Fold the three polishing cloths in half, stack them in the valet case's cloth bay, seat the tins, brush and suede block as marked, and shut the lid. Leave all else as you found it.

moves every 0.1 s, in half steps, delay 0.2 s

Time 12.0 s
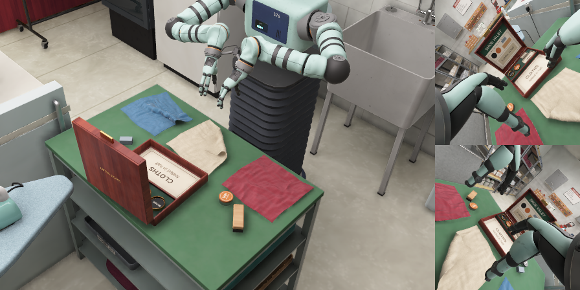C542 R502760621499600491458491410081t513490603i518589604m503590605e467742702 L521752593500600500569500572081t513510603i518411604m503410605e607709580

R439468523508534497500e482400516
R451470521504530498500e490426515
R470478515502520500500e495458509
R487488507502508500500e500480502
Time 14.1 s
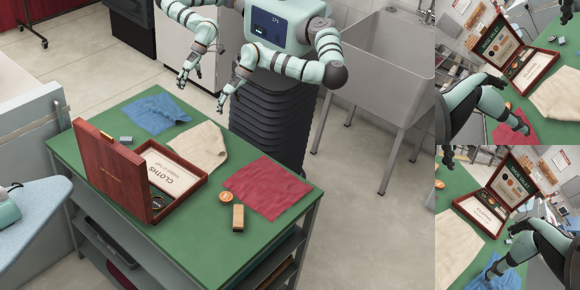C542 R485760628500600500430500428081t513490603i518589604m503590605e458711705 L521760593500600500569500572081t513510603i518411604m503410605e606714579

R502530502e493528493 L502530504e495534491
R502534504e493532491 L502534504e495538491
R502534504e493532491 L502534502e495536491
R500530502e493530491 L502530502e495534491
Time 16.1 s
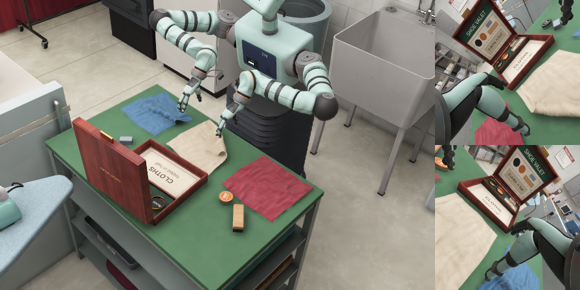C542 R485787628500600500430500428081t513490603i518589604m503590605e451732699 L521787593500600500570500572081t513510603i518411604m503410605e603741572

R501500508 L501518510501522494500
R499500508 L499522510503528494500
R499500508500502500500 L497524512503532494500
R501502508 L497526512503534492500
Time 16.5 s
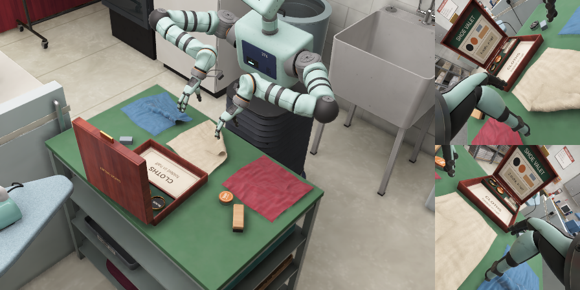C542 R485787629500600500430500428081t513490603i518589604m503590605e451732700 L521790594504600501579497561081t513510603i518411604m503410605e603744572

R501502508 L497526512503534492500
R501500508 L499526512503534492500
R501500508 L499526512503534492500
R499500508 L499526510503534492500
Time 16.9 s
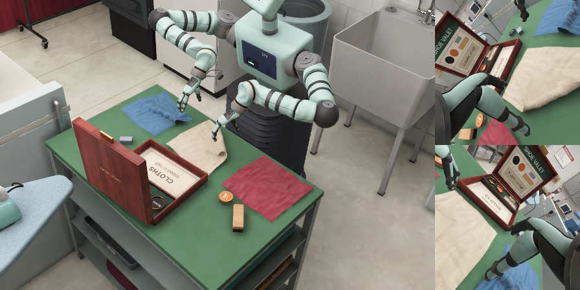C542 R485788630500600500430500429081t513490603i518589604m503590605e451732701 L520797597510600501592490538081t513510603i518411604m503410605e605749571

R499500508500502500500 L499524510503534492500
R501500508 L499522510503534492500
R501500508 L499522510503534492500
R499500508 L499526510503530492500
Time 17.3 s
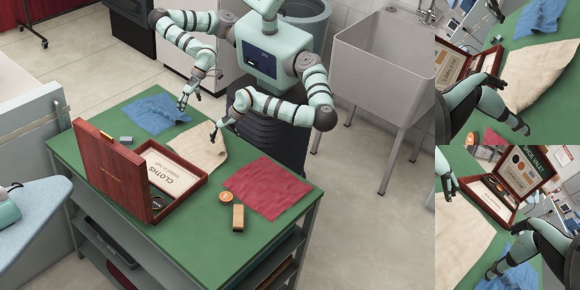C542 R485788631500600500429500429081t513490603i518589604m503590605e450732701 L520803598516599500598484513081t513510603i518411604m503410605e604753571

R499500506 L499540510503520494500
L499548508500510498500
R502498502 L499542506
L502532504500500500500
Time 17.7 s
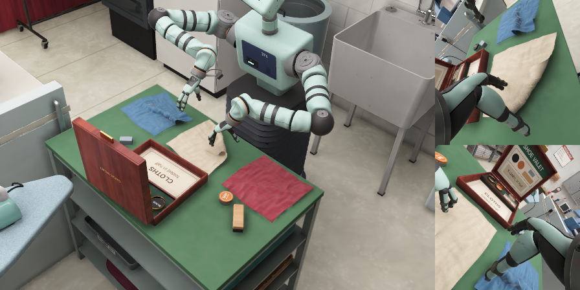C542 R485789633500600500429500429081t513490603i518589604m503590605e450732702 L520811600521598498598479493081t513510603i518411604m503410605e602758572

L502524502
L500516502
L502506502
L502500502
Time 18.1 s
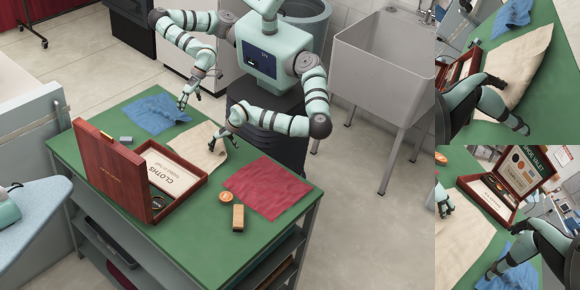C542 R485789633500600500429500429081t513490603i518589604m503590605e450732702 L520818600521598498597479493081t513510603i518411604m503410605e602763572

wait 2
L502502502
L502504502
hold
L502504500m501499501
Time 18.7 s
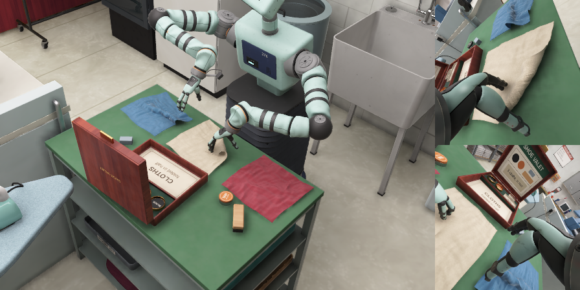C542 R485789633500600500429500429081t513490603i518589604m503590605e450732702 L520819600520598498598480493081t513510603i518411604m503411605e602764572

Lm501498501
hold
L502504502
hold
hold
Lm500497500
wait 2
R502500496 L514504504m500496500
R507502491 L526504505
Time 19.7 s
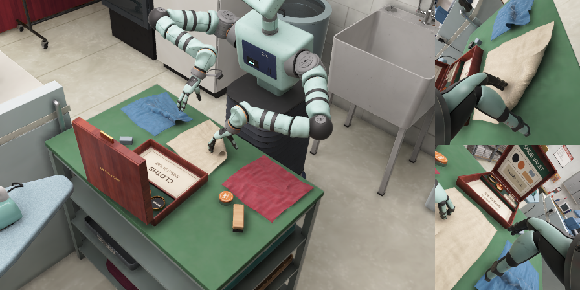C542 R485789633500600500429500429081t513490603i518589604m503590605e450732702 L520819600519598498598481493081t513510603i518411604m504411605e602764572

R511500491 L536504506
R513498491 L543504509m501504501
R513496491 L543502509m501509503
R509496493 L537502508m501511503
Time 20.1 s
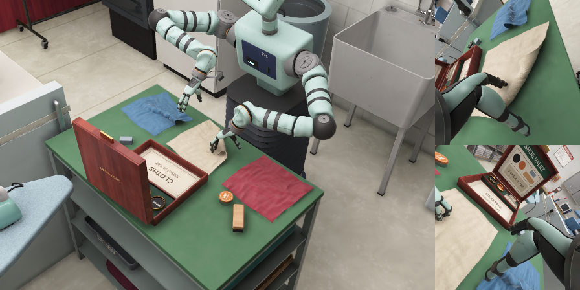C542 R486790631500600500429500429081t513490603i518589604m503590605e451732699 L525819601519598498598481493081t513510603i518411604m502401603e609763572

R504498496 L523502507m501512503
R502498500 Lm502513503
Lm502513503
Lm501513502
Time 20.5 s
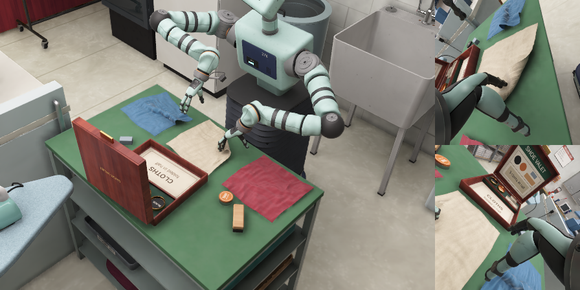C542 R488790629500600500429500429081t513490603i518589604m503590605e452732697 L531819602519598498598481493081t513510603i518411604m503405604e613762573

Lm501512502
hold
hold
hold
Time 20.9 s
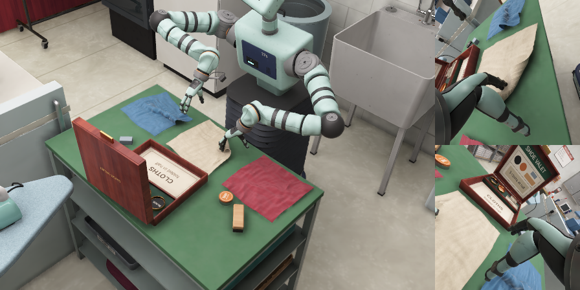C542 R488790629500600500429500429081t513490603i518589604m503590605e452732697 L531819602519598498598481493081t513510603i518411604m504411605e613762573

L506504503
L522504504m500506502
L539502508m500505502
L547504509
L551504510
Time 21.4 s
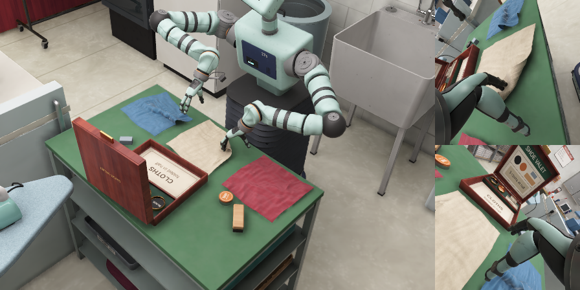C542 R488790629500600500429500429081t513490603i518589604m503590605e452732697 L534819603519598498598481493081t513510603i518411604m504412606e616761573

L553504512m500506501
L551504512
L551504512
L551500510m501508501
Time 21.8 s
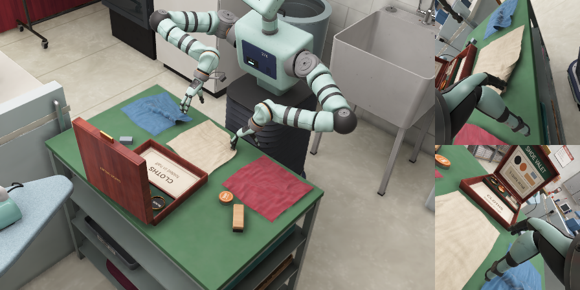C542 R488789629500600500429500429081t513490603i518589604m503590605e452732698 L543819605519598498598481493081t513511603i518411604m503410605e623758574

L541488509e529486511
L526470505m501505501e525518513
L506450499500498498500m500497500e515524508
L492444497500494500500m500494499e496502500
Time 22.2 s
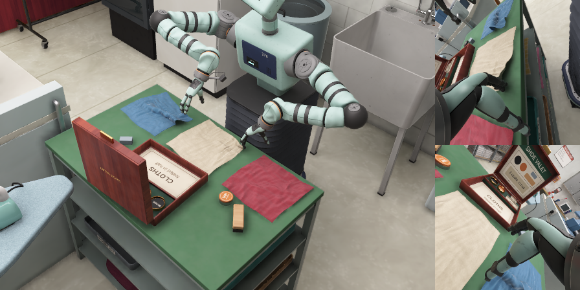C542 R488789629500600500429500429081t513490603i518589604m503590605e452732697 L552817607520598498598480493081t513511603i518411604m504416606e632754577

R500500502 L479454494498482502500
R500502502 L471466489497472506500
R500504504 L465474486497466508500
R502504504 L461476486497464508500
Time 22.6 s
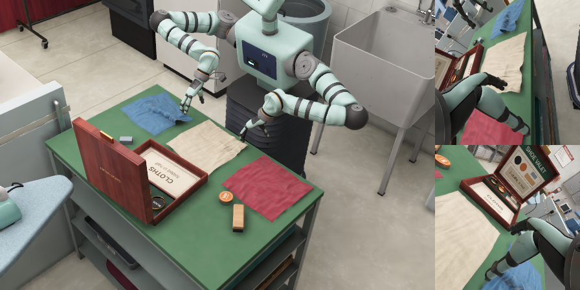C542 R488790629500600500429500429081t513490603i518589604m503590605e452732697 L549807605519598499598481503081t513511603i518411604m504411605e633755577

R502502502 L459476485497466510500
R500502502 L460476483495466509500
R500504502 L460474483495466508500
L459474485497466508500
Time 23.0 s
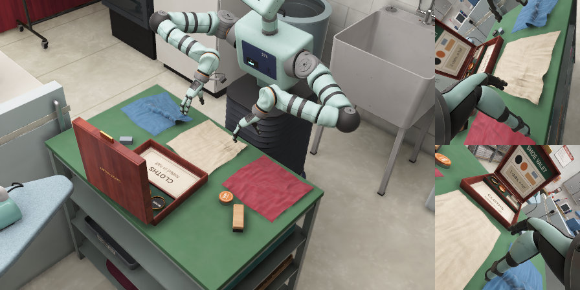C542 R488791629500600500429500429081t513490603i518589604m503590605e452733697 L539802600512599502594488532081t513511603i518411604m504411605e623757574

R500502504 L459476485497466510500
R502504504 L459476485495466509500
R502502502 L461476486495468508500
R500502502 L467478486497470508500
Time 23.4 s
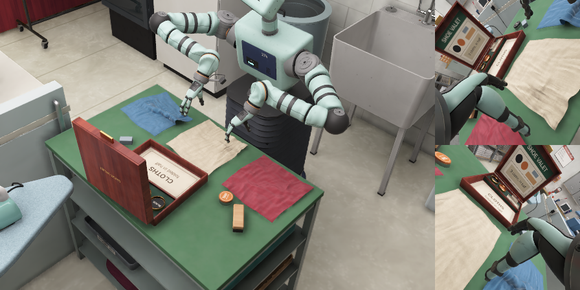C542 R488792629500600500429500429081t513490603i518589604m503590605e452734697 L530796596505600501583495556081t513511603i518411604m504411605e612757572

L475484491497478506500
R502498502 L484488496498486504500
L492492499
R502498502 L498496500500498502500
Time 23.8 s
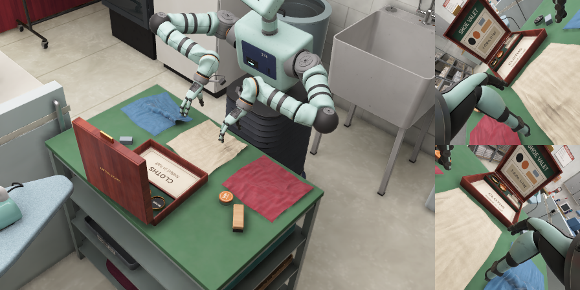C542 R488793629500600500429500429081t513490603i518589604m503590605e452735697 L524794594501600500573499569081t513511603i518411604m504411605e606755571

hold
hold
hold
R498514500i500498501m500499500 L498514500i500503501
R492534497t500512503i500493502m500496501 L494534497t500488503i500507502m500504500e496538504
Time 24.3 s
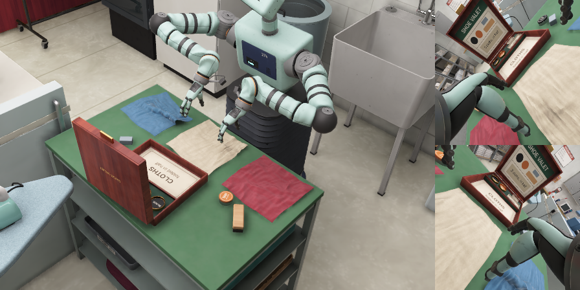C542 R488793629500600500429500429081t513490603i518589604m503590605e452735697 L523793593500600500571500570081t513511603i518411604m504411605e604755571

R489556493t500502501i500498501m500498500 L489554493t500498501i500501501m500502500
R485570490498500502500t500509502i500493501m500496500 L485570488t500491502i500507501m500505500
R485576492t500522502i499484502m500491500 L485576488498500502500t500502500i500500499m500502500
R489574495t500501500i500501500m500499500 L489574491
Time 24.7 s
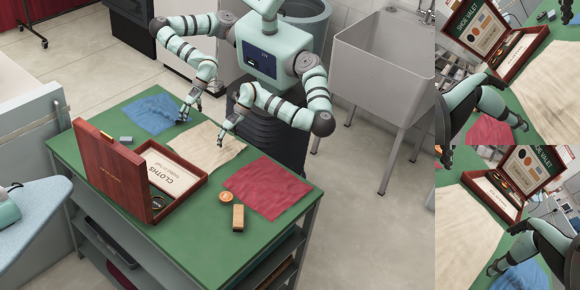C542 R486801628500600500429500429078t513495605i518585606m503587606e451740696 L522801592500600500571500570078t513505605i518415606m504413605e604762572

R492558497t500492499 L494558497
R498542500t500487498 L498542502
R502530502i500503499 L500528502
R502518504 L502518502
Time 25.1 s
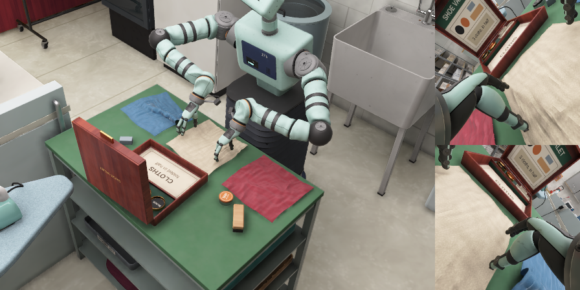C542 R483817626499600500429499429070t513501606i518582606m503584606e451752695 L519817590500600500571500570076t513506605i518419607m504415605e604773574

R500506502 L502508502
R500504502t500503501i500501500m500499500
Rt500509501i500498500m500497500 Li500495498
Rt500514502i500495501m500495500
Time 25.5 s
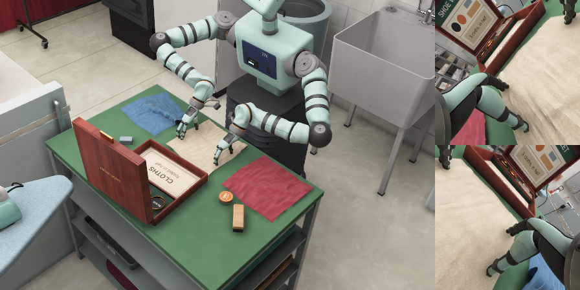C542 R483821626499600499429499429077t513495605i517583606m503585605e451756695 L519821590499600499571501570077t513506604i518418606m504415605e604776575

Rt500518502i500492501m500493500 Lt500497500i500496498m500503500
R500506502t501534500i500482502m500487501 L500506500t500492500i500503499m500509500
R500508502t503549493i499471500m500483500 Lt500488500i500506499m500513500
Rt503547491i499473498m500485499 L500506500t500486501i500507499
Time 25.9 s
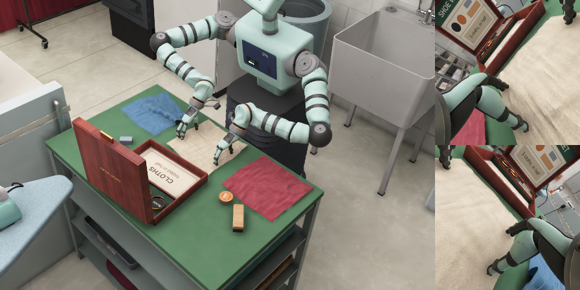C542 R484821626499600499429499429070t512498605i517579607m503582605e451756695 L519821590499600499571501570077t513506604i517418606m504415605e604776575

R496512500t504541488i500477496m500490498 L500508500t500499500i500510499m500500501
Rt505536478i500465485m500477495 Li500511500
Rt502516489i500470487m500476495 Li500512500
R505512507t500499501i500480492m500485498 Lt500497501m500501501
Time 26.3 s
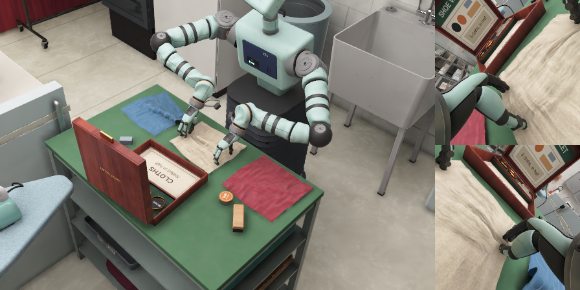C542 R483821625499600498429498430010t514541600i517562607m503566604e451756695 L519821590499600499571501570068t512503604i517424605m504421605e604776575

Rt500493505i502486495m501492499 L504510502t501479501i500511499m500506500
Rt499488507i502490497m501496499 Lt502461497i500521497m500512499
Rt498487507i501493499m501498500 Lt504448490i499529493m500518498
Rt497486506i500494499 Lt505449488i499524493m500518498
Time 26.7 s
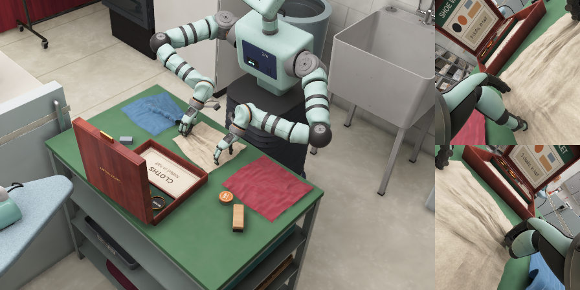C542 R483821625498600498429497430000t516547596i517556605m503551604e451756695 L519821590499600499571502570063t512503604i518433605m504422605e604776575

R504512504t497486506i500495499m500500501 L497512494t506452483i500515493m500515497
Rt496486506 Lt505467483i500512495m500516496
R502512504t496487506i501497500 Lt502482492i500509499m500511499
Rt496487505 L502506502t501490496i499506500m500506500
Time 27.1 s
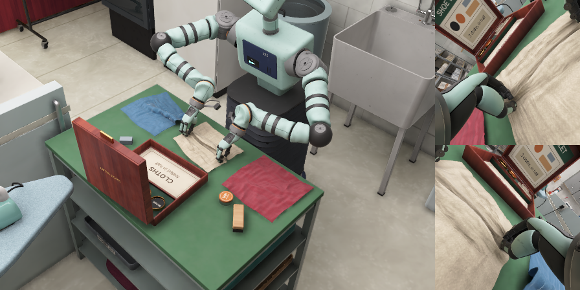C542 R483821626498600498429498430000t517543598i517555605m504550604e451756695 L519822590500600500571501570005t514467601i517456599m504442602e604776575

Rm500502501 Lt501496499i499504500m500502501
Lt501500501i500502501m500501502
R504510504t496496502i500497500 L504506500t501499501
R504504504t496501500i500494499m500499500 L504500500t501495499i500505500m500503501
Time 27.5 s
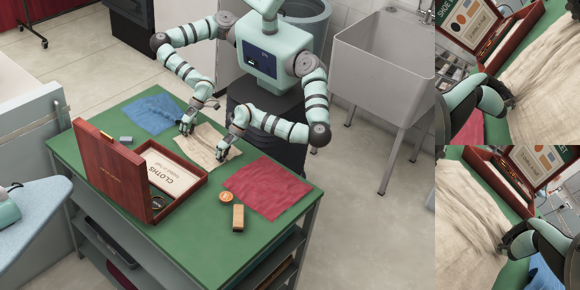C542 R483821626499600498429498430005t517534602i517554605m503550604e451756695 L519822590499600499571501570002t513467601i517456602m503448603e604776575

R504498504t497507498i500490497m500497499 L504494502t501493498i499506499m500504500
R504498504t498509496i500488496m500496498 Lt501491497i499507498
R502496504 L504496502i499507497m500505499
Rt498507497 Lt502490497i500508497
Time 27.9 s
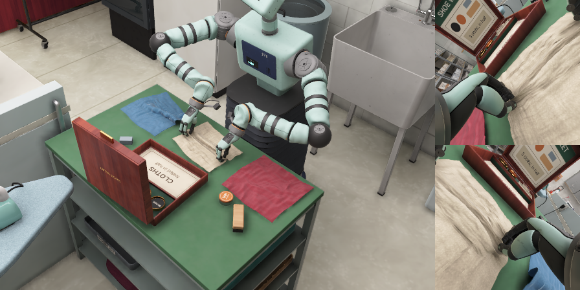C542 R483821626499600499429499430001t516536602i517551605m503548604e451756695 L519821590499600499571501570002t513468602i517457604m503449604e604776575

hold
Rt498506498 Lm500504499
Lt501489496i498509497
Rm500499500
Rt498506498 Lt501488496m501504499
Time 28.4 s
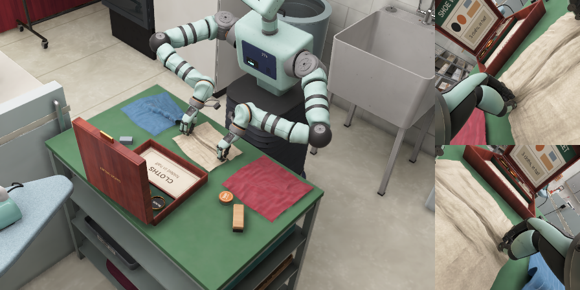C542 R483821626499600499429499429000t516538601i518550604m503547603e451756695 L519821590499600499571501570001t513468603i519457604m503452604e604776575

Ri499492497m500499500 Li500509496
R502494502t498507497 L502494500t502487496i500510496m500504499
R502484502i500491497m500499500 L502484500t502487495
R500470502 L500470502
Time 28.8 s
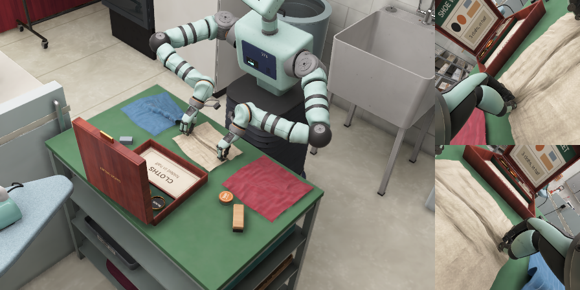C542 R483821626499600499429499429000t516538601i517550604m503546603e451756695 L519821590499600499571501570001t513469603i518458605m504453604e604776575

R500452502 L500452502500500498500t502486495i499510496m500504499
R502444502 L500442502
R502448502502500498500 L500448502i499511496
R500462502 L502462502t501485494m501504498
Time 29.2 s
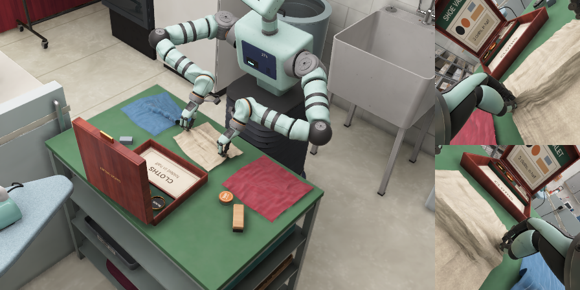C542 R483813626499600499429499429000t515538601i518550605m503545603e450751696 L519813590500600500571500570000t513469604i518458605m503454605e604772574

R502480502 L502480502t501484494
Lt501483494i497511495m501505498
L500498502
hold
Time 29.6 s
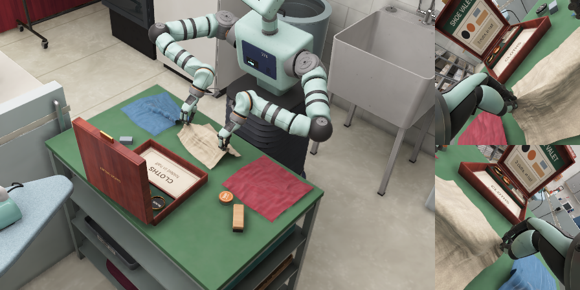C542 R483807626500600500429500429000t515538601i518550605m503545603e450746696 L519807590500600500571500570000t513470604i520460605m504455604e603767573

R500498502
Rt500506498i499492497 Lt501483494
Rt500495501i499501500m500508502
Rt499478503i500514501m500518502
Rt499470503i500521501m500522502
R502496502t499475502i500519501m500519501
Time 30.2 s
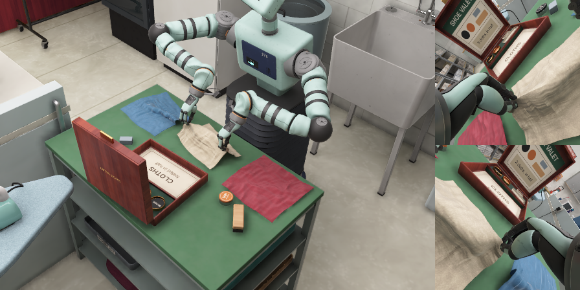C542 R483807626500600500429500429008t513532603i518553605m503553605e450746696 L519807590500600500571500570000t514469604i520459605m504455605e603767573

Ri500510500m500511500
hold
hold
hold
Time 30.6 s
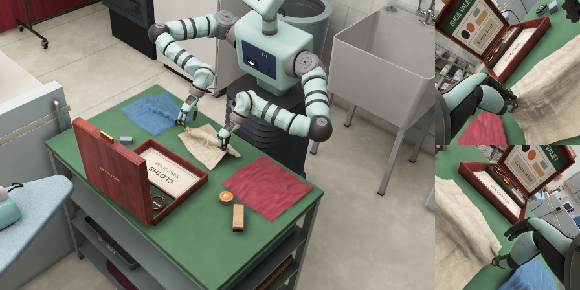C542 R483807626500600500429500430050t512509605i518571606m503571605e450746696 L519807590500600500571500570000t514469604i520459605m504455605e603767573

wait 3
R500496502
R500494502
R502494502
R504496504
R505498507
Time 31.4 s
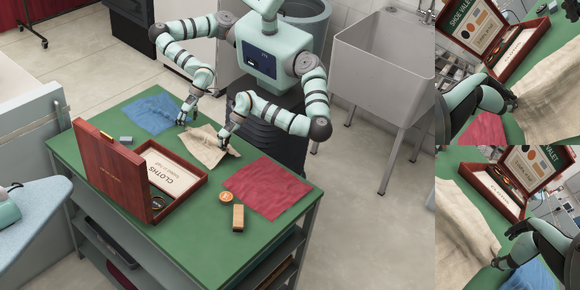C542 R483806626500600500429500430052t512507605i518571606m503572605e450746696 L519807590500600500571500570000t514469604i520459605m504455605e603767573

R507498507
R507498507
R507498509
R507496509
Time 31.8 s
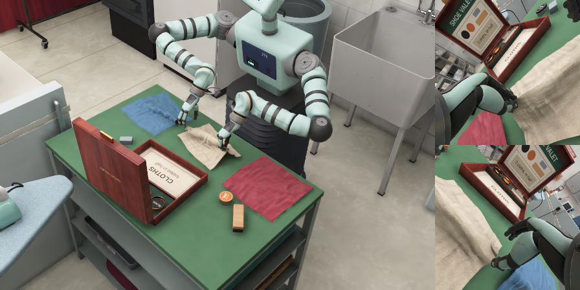C542 R484806627500600500429500430052t512507605i518571606m503572605e450745696 L519807590500600500571500570000t514469604i520459605m504455605e603767573

R505496509
R507498509
R507498507
R505498507
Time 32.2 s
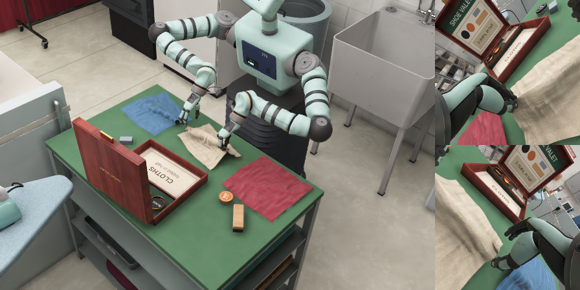C542 R486806628500600500429500430052t512507605i518571606m503572605e450745696 L519807590500600500571500570000t514469604i520459605m504455605e603767573

hold
hold
hold
hold
